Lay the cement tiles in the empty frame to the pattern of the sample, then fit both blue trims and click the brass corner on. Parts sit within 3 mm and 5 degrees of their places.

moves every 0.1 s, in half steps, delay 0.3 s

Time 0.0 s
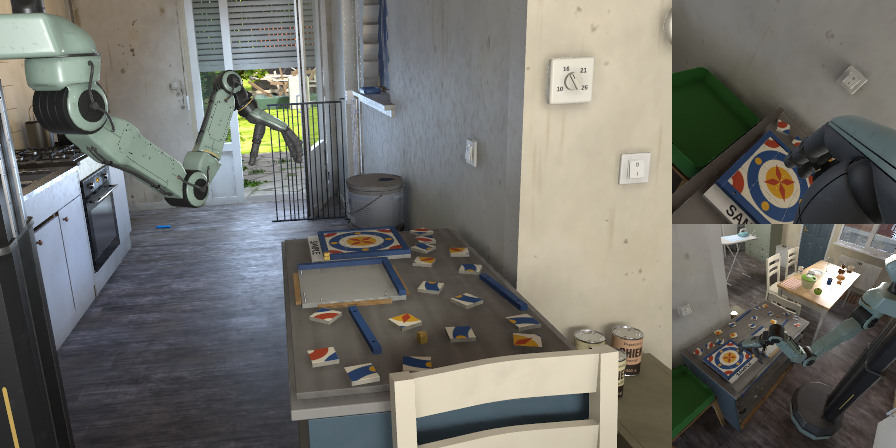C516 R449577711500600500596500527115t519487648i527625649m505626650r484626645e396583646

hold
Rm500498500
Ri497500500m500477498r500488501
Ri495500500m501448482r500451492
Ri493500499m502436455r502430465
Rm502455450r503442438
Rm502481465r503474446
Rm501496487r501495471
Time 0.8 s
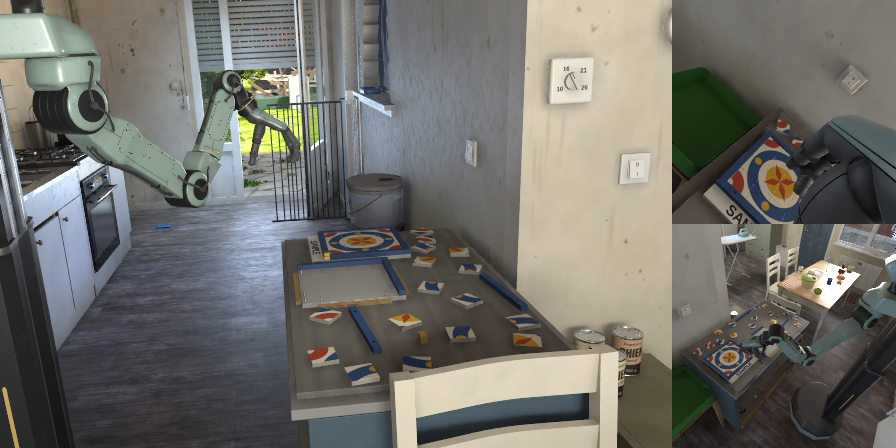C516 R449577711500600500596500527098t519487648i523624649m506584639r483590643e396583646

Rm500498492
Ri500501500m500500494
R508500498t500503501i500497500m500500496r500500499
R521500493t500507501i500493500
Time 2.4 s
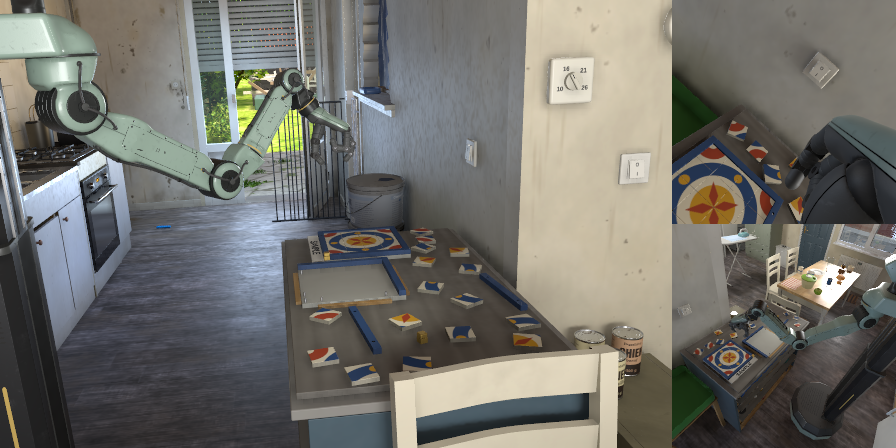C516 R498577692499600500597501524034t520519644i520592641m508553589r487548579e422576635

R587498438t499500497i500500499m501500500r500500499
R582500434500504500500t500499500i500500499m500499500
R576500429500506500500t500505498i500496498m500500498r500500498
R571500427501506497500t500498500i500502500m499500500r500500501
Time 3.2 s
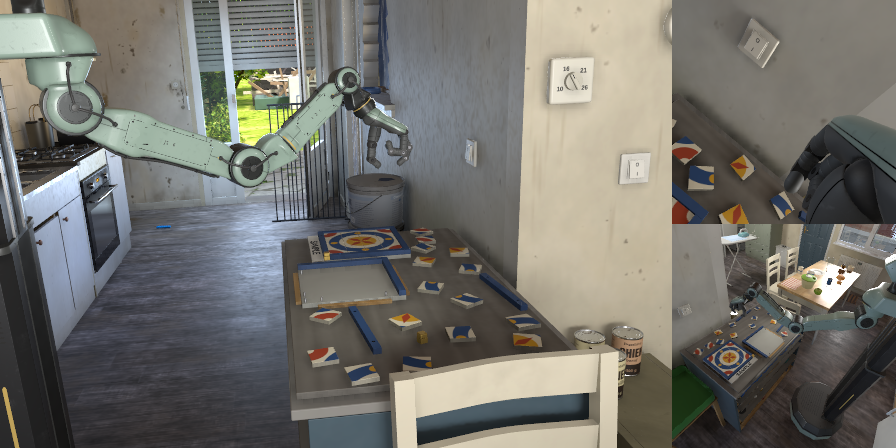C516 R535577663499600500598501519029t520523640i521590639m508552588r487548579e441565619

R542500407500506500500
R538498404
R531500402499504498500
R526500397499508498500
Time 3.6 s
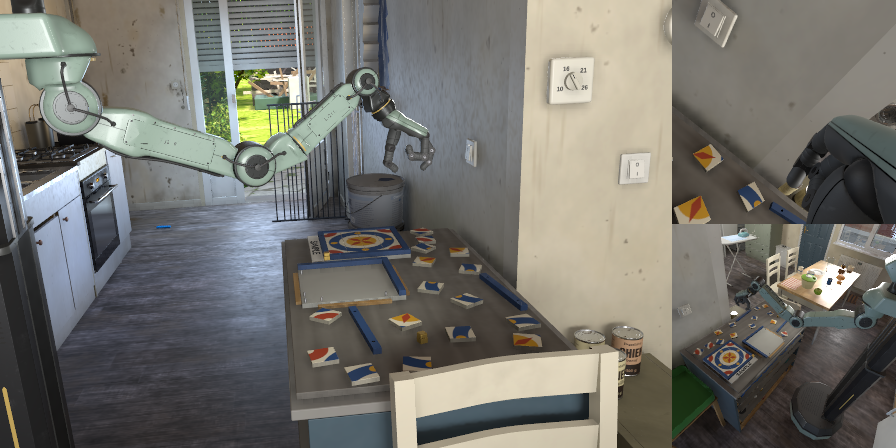C516 R546577644499600500599501515037t520518638i520595639m508552589r487548580e447562609

R521500395500508500500
R517498390500506500500
R512498387500506500500
R509500386500506500500
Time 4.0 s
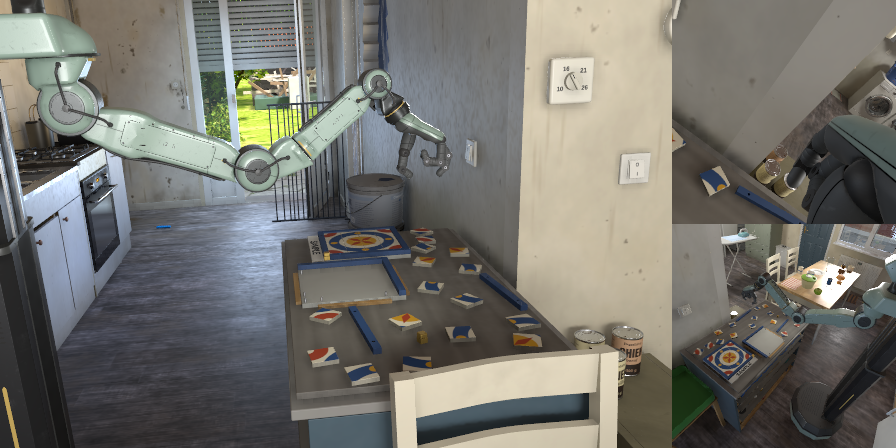C516 R553577622500600500599500511037t520518638i520595639m508552589r487548580e451563598

R506500382500508500500
R501500380500508500500
R499500379500508500500
R496500377500508500500
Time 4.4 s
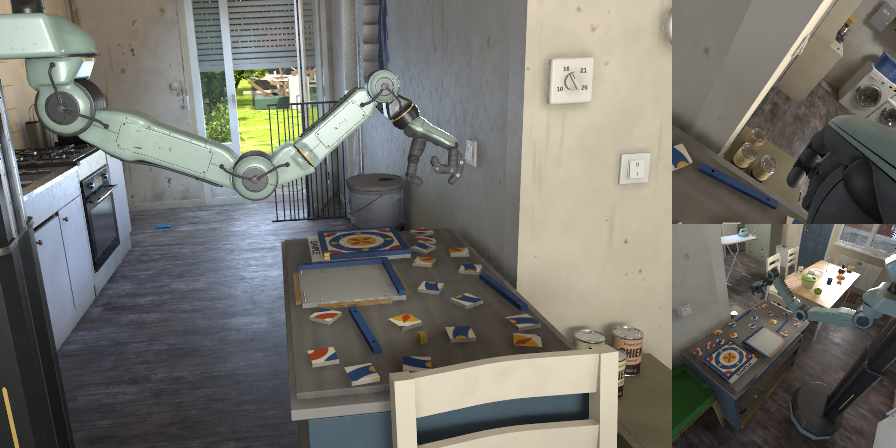C516 R556577597500600500600500506037t520518638i520595639m508552589r487548580e453564584

R497500385498508501500
R497500398498506501500
R496498423500504500500
R497498451500504500500
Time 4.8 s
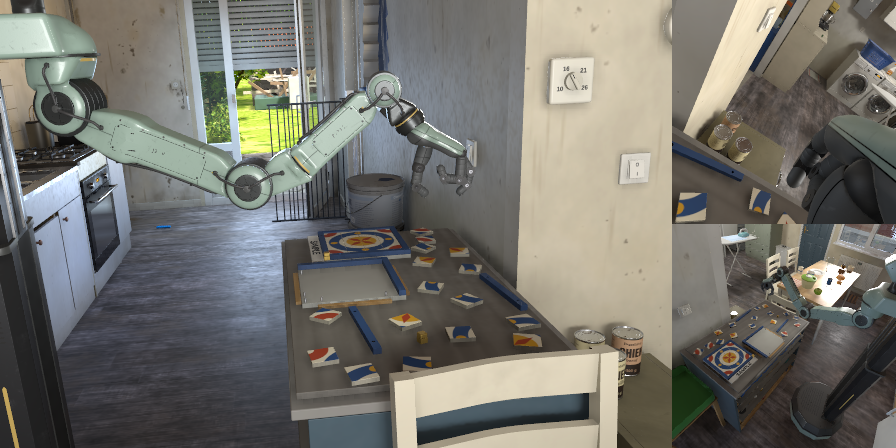C516 R555577570500600501600500500037t520518638i520595639m508552589r487548580e453566570

R498500475
hold
R500500500
hold
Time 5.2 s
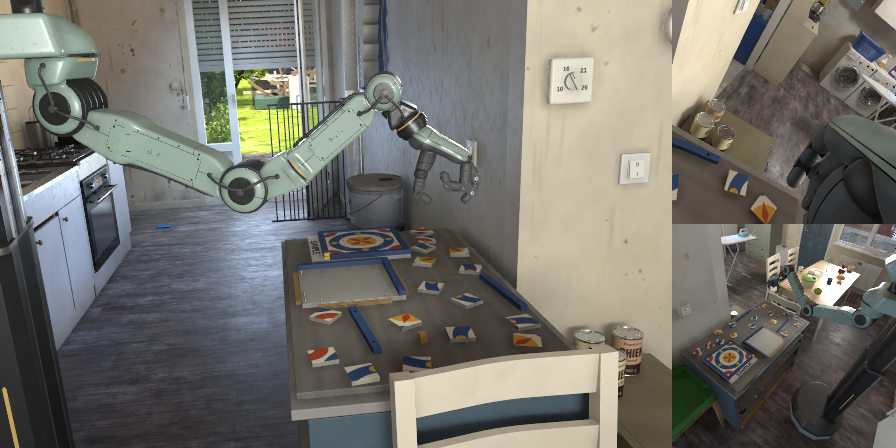C516 R555577555500600501600500497037t520518638i520595639m508552589r487548580e452565561

hold
B500500502
B500500506
R501500502 B501500513
B501500520
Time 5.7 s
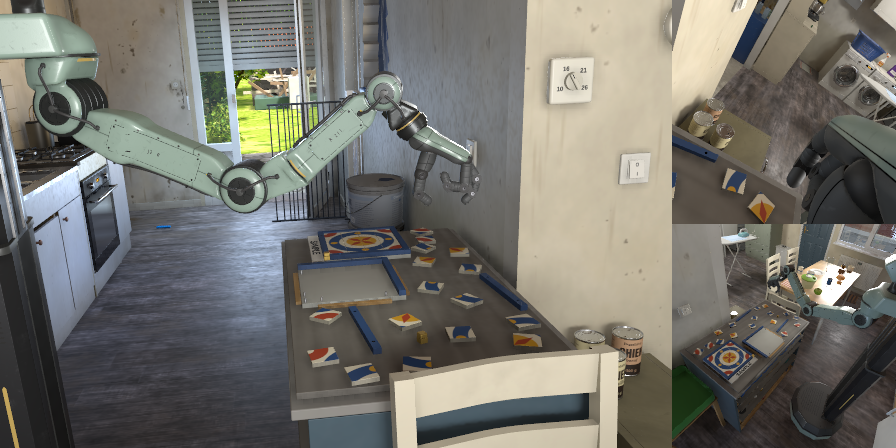C516 R555577555500600500600500497037t520518638i520595639m508552589r487548580e452565561

R501500504 B501500527
B502500532
R499500503 B502500538
B502500543
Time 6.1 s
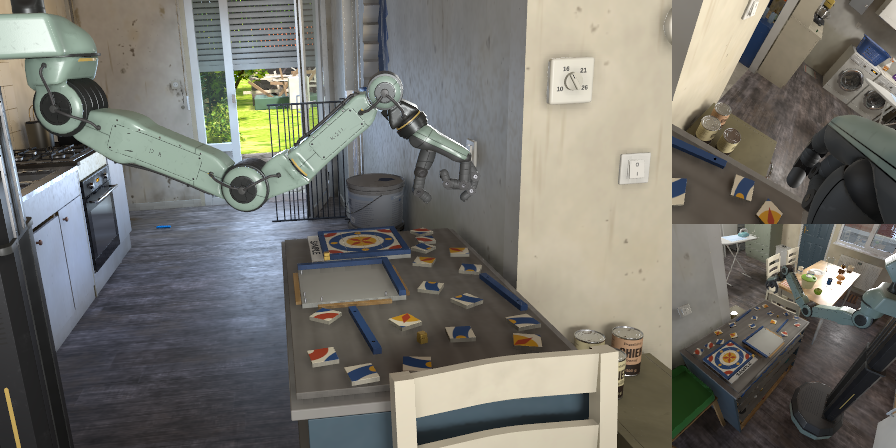C516 R555577562500600501600500500037t520518638i520595639m508552589r487548580e453565565

R499500503 B502500548
R499498503 B503500552
B503500556
R501500502 B503500560
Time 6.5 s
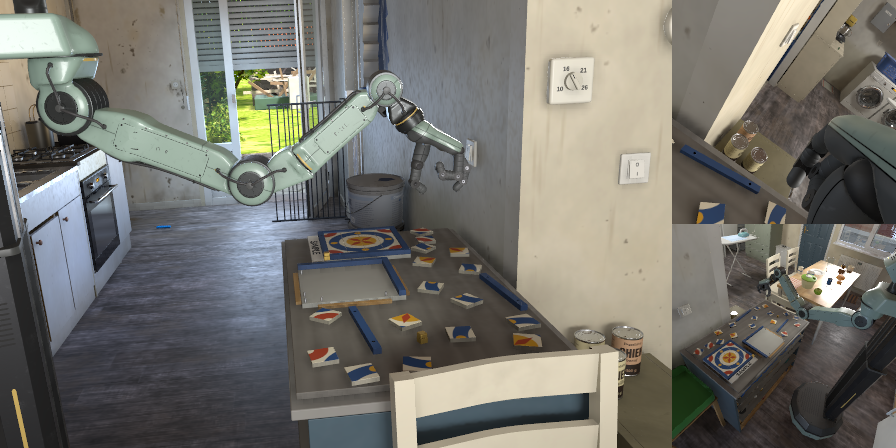C516 R555577587500600501599500512037t520518638i520595639m508552589r487548580e453565578

B503500563
B503500565
B503500567
B503500568
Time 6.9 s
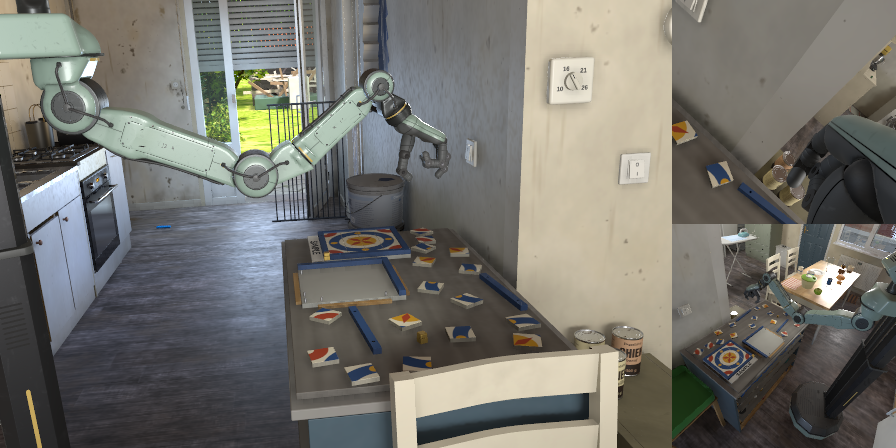C516 R550577624500600500596500528037t520518638i520595639m508552589r487548580e451565597

R498500501 B503500568
B504500568
B504500567
B503500566
